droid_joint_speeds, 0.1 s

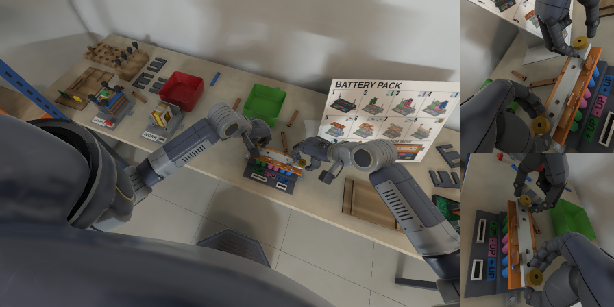R joints 56 47 -93 97 59 -58 -20, 448 -94 950, -1 -1 -100, 52 85 -1, 30, tips 14 24 124, 23 69 125, 6 69 125, -9 40 66, -21 39 59. L joints 53 26 -82 102 28 -67 -1, 454 69 951, 0 -1 -100, -80 60 -1, 31, tips 15 -24 125, 24 -70 125, 7 -69 125, -10 -40 66, -21 -39 59. Torso joints 716. Base. Head 22 62. Camera 93 23 1558, 43 17 -88, 37 -93 0

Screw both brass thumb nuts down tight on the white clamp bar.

[-0.61, 0.39, 0.30, -0.81, 1.45, -0.64, -2.23, 0.69, 0.000, 0.000, 0.000, 0.000, 0.000, 0.000, 0.000, 0.000, 0.000, 0.000, 0.000, 0.000, 0.000, 0.000, 0.000, -0.66, -0.45, 0.28, 0.11, -1.68, -0.57, 2.01, 0.68, 0.000, 0.000, 0.000, 0.000, 0.000, 0.000, 0.000, 0.000, 0.000, 0.000, 0.000, 0.000, 0.000, 0.000, 0.000, -0.006, 0.000, 0.000, 0.00, 0.00, 0.00]
